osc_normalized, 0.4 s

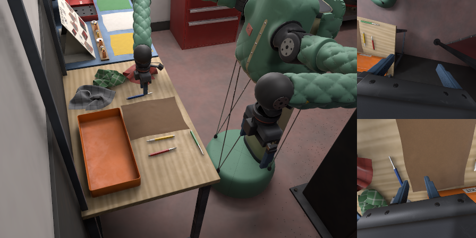R 711 -9 975, 0 0 -100, -6 100 0, 41. L 562 728 1338, 0 0 -100, 0 100 0, 110. Base. Camera 967 1176 2011, -25 -65 -72, -95 31 5

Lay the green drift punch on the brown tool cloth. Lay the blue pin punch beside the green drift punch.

[0.100, -0.415, -0.214, 0.002, 0.005, 0.047, 0.26, 0.000, 0.000, 0.000, 0.000, 0.000, 0.000, -1.00, 0.000, 0.000, 0.000]
